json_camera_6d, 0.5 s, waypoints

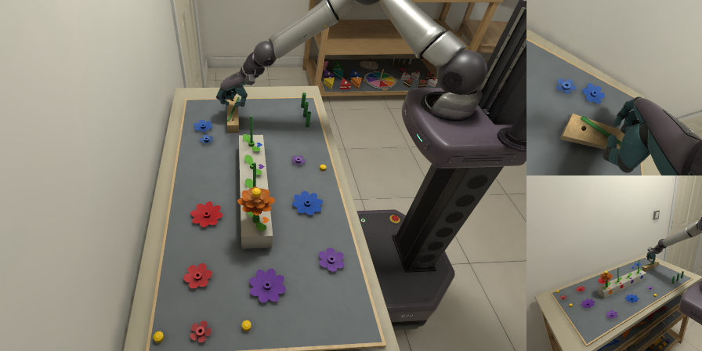R -111 -249 1287, -2 69 72, -98 -15 12, 9, tips 18 30 106, 18 64 108, 6 43 74, -10 40 66, -21 39 60. Base. Camera 819, 2 -70 -72
{"arm": {"position": [-0.111, -0.249, 1.287], "rotation": [-0.190, 0.703, -0.685, -0.982, -0.151, 0.117], "gripper": 0.009, "thumb": [0.018, 0.030, 0.106], "index": [0.018, 0.064, 0.108], "middle": [0.006, 0.043, 0.074], "ring": [-0.010, 0.040, 0.066], "little": [-0.021, 0.039, 0.060]}, "base": [0.000, 0.000, 0.000]}

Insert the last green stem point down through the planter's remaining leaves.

{"arm": {"position": [-0.112, -0.228, 1.306], "rotation": [-0.198, 0.701, -0.686, -0.980, -0.154, 0.125], "gripper": 0.009, "thumb": [0.018, 0.029, 0.106], "index": [0.017, 0.064, 0.108], "middle": [0.006, 0.044, 0.074], "ring": [-0.010, 0.041, 0.066], "little": [-0.022, 0.040, 0.059]}, "base": [0.000, 0.000, 0.000]}
